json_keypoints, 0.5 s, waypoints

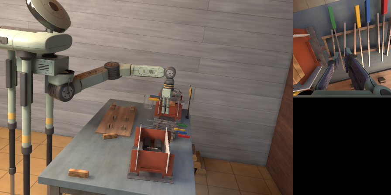R 803 290 107, 2 -2 -100, -23 -97 2, 15. Base. Camera 815 -1494 659, -8 96 -26, 99 11 11
{"arm": {"points": [800.5, 293.0, 226.7, 806.4, 306.9, 106.4, 798.6, 273.3, 107.1]}, "base": [0.0, 0.0, 0.000]}

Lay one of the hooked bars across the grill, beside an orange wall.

{"arm": {"points": [807.4, 321.6, 190.0, 810.0, 338.9, 70.1, 804.9, 304.8, 70.0]}}
